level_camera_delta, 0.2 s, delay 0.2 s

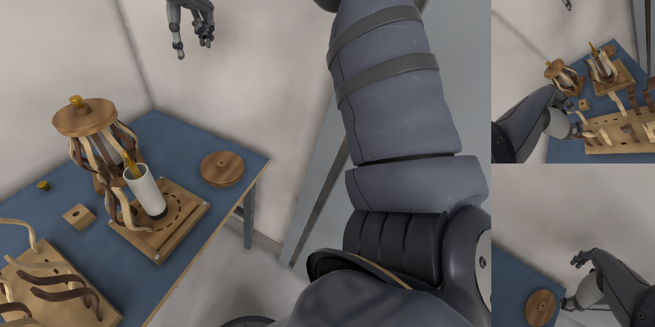R -124 187 553, 0 100 0, 53 0 85, 72, tips 15 3 125, 24 90 126, 7 90 125, -10 40 66, -21 39 59. L -467 299 117, 3 100 8, -27 9 -96, 11, tips 15 -28 125, 15 -65 126, 7 -44 74, -10 -40 66, -21 -39 59. Base. Camera 570, 0 73 68, 100 0 0

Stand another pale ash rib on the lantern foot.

R500500500t500500500i500500500m500500500r500500500l500500499 L484531478500528501499t500500500i500500500m500500500r500500500l500500500 B500500500
